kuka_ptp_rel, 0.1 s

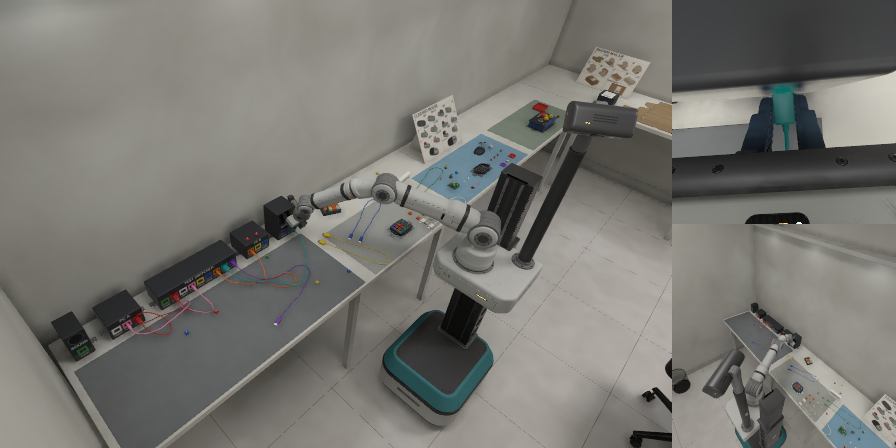R joints 65 74 51 -20 34 41, 356 -751 47, -1 -43 -90, -100 3 0, 19. Torso joints 585. Base. Camera 1365 378 1419, -57 -49 -66, -68 73 6

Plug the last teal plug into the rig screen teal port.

PTP_REL {A1 -0.03, A2 -0.01, A3 -0.01, A4 0.11, A5 0.14, A6 -0.09}
GRIP(33.7)
